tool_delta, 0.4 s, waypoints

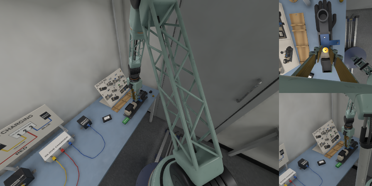R -47 712 666, -1 100 0, 73 1 -68, 33. Base. Head -14 44. Camera 857, 0 69 72, 100 0 0

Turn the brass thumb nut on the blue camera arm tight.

R500500500500500425500 B500500500
